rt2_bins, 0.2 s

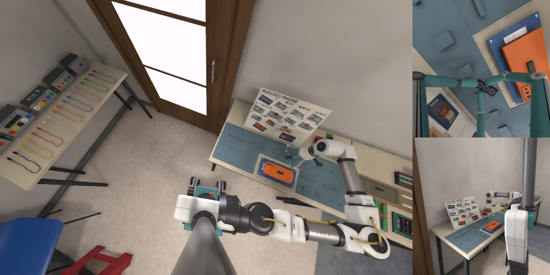R 407 -511 34, 4 10 -99, -29 95 8, 19, tips 0 -14 166, 15 7 168, -15 7 168. Base. Camera 120 -4 949, 36 6 -93, 15 -99 -1

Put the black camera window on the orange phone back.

0 107 162 129 120 132 82 249 128 128 128 128 128 128 128 128 128 128 128 128
